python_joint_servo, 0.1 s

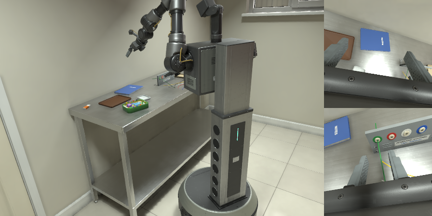R joints 73 14 -81 102 -42 -57 -69, 628 53 950, 76 41 -51, 48 -88 0, 40. L joints 169 -15 146 139 27 -15 13, 490 363 1198, 77 19 -61, 40 -89 22, 110. Torso joints 695. Base. Camera -1147 873 1485, 85 -36 -39, -41 -91 -6
right.servo_j([1.277, 0.251, -1.418, 1.775, -0.731, -0.999, -1.196])
right.gripper.move(0.040)
left.servo_j([2.946, -0.261, 2.551, 2.433, 0.464, -0.266, 0.231])
left.gripper.move(0.110)
torso.move(0.695)
base.move(0.000, 0.000, 0.000)

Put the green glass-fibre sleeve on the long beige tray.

right.servo_j([1.269, 0.243, -1.516, 1.697, -0.489, -0.962, -1.347])
right.gripper.move(0.031)
